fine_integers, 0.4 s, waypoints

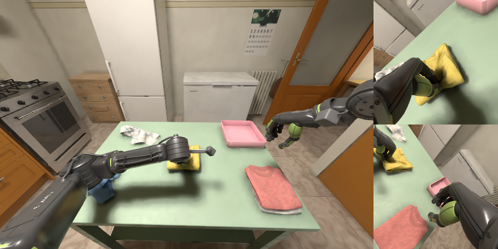R 427 -295 1014, 1 0 -100, 90 44 0, 24, tips 15 27 124, 21 66 126, 4 67 126, -13 67 121, -28 69 109. L 464 20 838, -2 0 -100, -100 -2 2, 0, tips 14 -39 125, 21 -51 126, 5 -50 125, -13 -48 122, -28 -49 109. Base. Camera 110 0 1307, 81 2 -58, 2 -100 0
42690,-29490,101436,16536,26625,13,2411,1496,2743,12438,2085,6623,12559,418,6685,12573,-1286,6725,12141,-2800,6893,10926,46382,1961,83841,22367,-21882,-180,0,1428,-3852,12507,2122,-5075,12579,452,-5028,12504,-1300,-4760,12154,-2754,-4868,10902,0,0,0

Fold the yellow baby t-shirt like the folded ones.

42636,-29504,101455,16532,26619,23,2447,1514,2717,12456,2165,6632,12517,402,6659,12520,-1284,6730,12138,-2791,6930,10925,47567,1991,88703,21984,-21848,-661,0,2126,-8144,10043,1837,-2550,11272,490,-3989,11952,-1299,-4750,12153,-2706,-4930,10897,-2,0,0
